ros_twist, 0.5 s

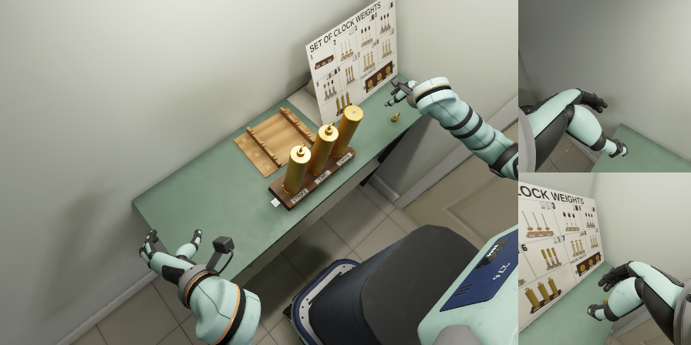R 462 -371 174, 41 9 -91, 18 -98 -1, 34, tips 13 16 105, 20 62 106, 5 63 105. L 469 350 322, 63 -44 -64, -58 -82 0, 66, tips 13 0 105, 20 -79 106, 5 -79 105. Base. Camera 265 337 866, 34 -31 -89, -65 -76 2

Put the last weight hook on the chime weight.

right_twist: {linear: {x: -0.014, y: -0.107, z: -0.098}, angular: {x: -0.01, y: 0.33, z: -0.64}}
right_gripper: {position: 0.034}
right_thumb: {thumb_x: 0.000, thumb_y: 0.000, thumb_z: 0.000}
right_index: {index_x: 0.000, index_y: 0.000, index_z: 0.000}
right_middle: {middle_x: 0.000, middle_y: 0.000, middle_z: 0.000}
left_twist: {linear: {x: 0.000, y: 0.000, z: 0.000}, angular: {x: 0.00, y: 0.00, z: 0.00}}
left_gripper: {position: 0.066}
left_thumb: {thumb_x: 0.000, thumb_y: 0.000, thumb_z: 0.000}
left_index: {index_x: 0.000, index_y: 0.000, index_z: 0.000}
left_middle: {middle_x: 0.000, middle_y: 0.000, middle_z: 0.000}
cmd_vel: {linear: {x: 0.000, y: 0.000}, angular: {z: 0.000}}
